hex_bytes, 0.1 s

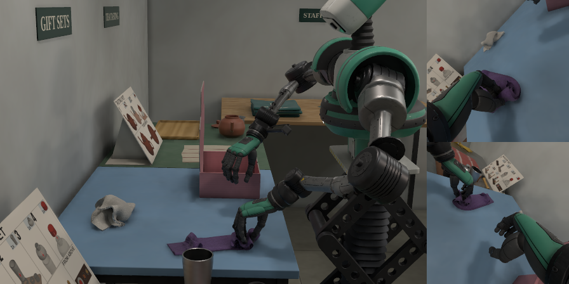R 94 527 1703, -11 99 -12, -71 -16 -68, 37, tips 15 21 124, 21 73 125, 4 73 125, -12 74 122, -28 75 109. L 105 621 1465, -16 99 4, 94 16 -29, 6, tips 16 -36 126, 22 -57 127, 4 -56 126, -13 -49 122, -28 -50 109. Base. Camera 644, 0 23 97, 100 -2 0

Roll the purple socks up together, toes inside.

8008008008008008009D78008008008008008008008008008008008008008008007F988B76B7C78037E3FFF800800800800800800800800800800800800800800800800800800
